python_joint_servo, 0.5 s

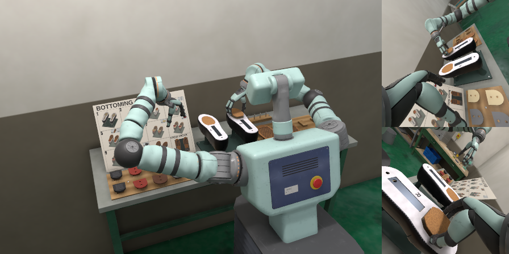R joints 96 49 -46 91 -104 96 125, 542 -40 164, 1 0 -100, 0 100 0, 49, tips 13 8 104, 17 70 105, 3 69 105. L joints 67 110 -18 115 -74 86 138, 435 286 249, 0 0 -100, -58 82 0, 81, tips 13 10 103, 18 -89 104, 3 -90 105. Torso joints 119. Base. Camera -710 601 913, 82 -27 -51, -33 -94 -4
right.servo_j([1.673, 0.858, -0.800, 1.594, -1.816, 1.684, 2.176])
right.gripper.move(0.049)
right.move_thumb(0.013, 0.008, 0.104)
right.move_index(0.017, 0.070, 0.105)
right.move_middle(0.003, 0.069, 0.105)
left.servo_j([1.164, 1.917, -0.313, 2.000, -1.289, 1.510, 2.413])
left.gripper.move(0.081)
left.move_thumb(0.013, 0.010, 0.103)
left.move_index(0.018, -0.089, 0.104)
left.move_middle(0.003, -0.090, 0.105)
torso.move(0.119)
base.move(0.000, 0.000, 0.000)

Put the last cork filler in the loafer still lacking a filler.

right.servo_j([1.639, 0.905, -0.777, 1.754, -1.916, 1.575, 2.247])
right.gripper.move(0.034)
right.move_thumb(0.013, 0.020, 0.103)
right.move_index(0.018, 0.062, 0.105)
right.move_middle(0.003, 0.066, 0.104)
